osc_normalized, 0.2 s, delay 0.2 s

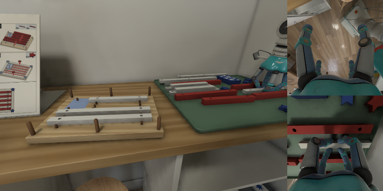R 232 -724 19, 8 -5 -100, -95 -30 -7, 21, tips 0 -16 121, 17 0 122, 0 18 122, -18 0 122. L 332 248 203, 0 0 -100, 0 -100 0, 126, tips 0 73 123, 73 0 123, 0 -73 123, -73 0 123. Base. Head -38 24. Camera 149 -57 201, 72 -56 -41, -62 -79 0

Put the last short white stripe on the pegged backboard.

[0.016, 0.043, 0.107, 0.000, 0.002, 0.048, 0.90, 0.000, 0.000, 0.000, 0.000, 0.000, 0.000, 0.000, 0.000, 0.000, 0.000, 0.000, 0.000, 0.000, 0.000, 0.000, 0.000, 0.000, 0.000, -1.00, 0.000, 0.000, 0.000, 0.000, 0.000, 0.000, 0.000, 0.000, 0.000, 0.000, 0.000, 0.000, 0.000, 0.000, 0.000, 0.000, 0.000]
